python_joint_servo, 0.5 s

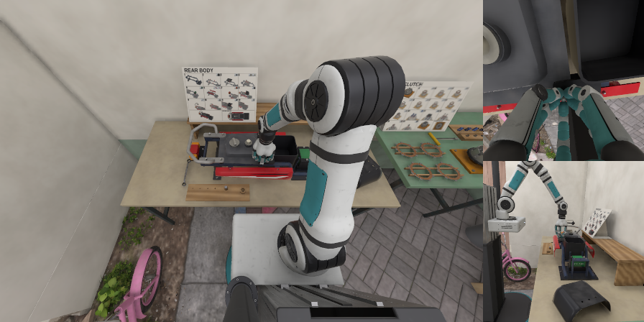R joints -11 21 124 0 36 164, 483 78 198, 0 -1 -100, -90 -45 1, 11, tips 0 -13 146, 12 -4 146, 8 11 147, -8 12 146, -13 -4 147. Torso joints 713. Base. Head 0 57. Camera 12 187 906, 54 0 -84, 0 -100 0
arm.servo_j([-0.184, 0.365, 2.156, -0.006, 0.623, 2.868])
arm.gripper.move(0.011)
arm.move_thumb(0.000, -0.013, 0.146)
arm.move_index(0.012, -0.004, 0.146)
arm.move_middle(0.008, 0.011, 0.147)
arm.move_ring(-0.008, 0.012, 0.146)
arm.move_little(-0.013, -0.004, 0.147)
torso.move(0.713)
base.move(0.000, 0.000, 0.000)
head.move(0.001, 0.996)

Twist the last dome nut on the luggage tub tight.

arm.servo_j([-0.184, 0.364, 2.155, -0.002, 0.626, 2.012])
arm.gripper.move(0.019)
arm.move_thumb(0.000, -0.017, 0.146)
arm.move_index(0.016, -0.005, 0.146)
arm.move_middle(0.010, 0.015, 0.146)
arm.move_ring(-0.010, 0.014, 0.146)
arm.move_little(-0.017, -0.005, 0.147)
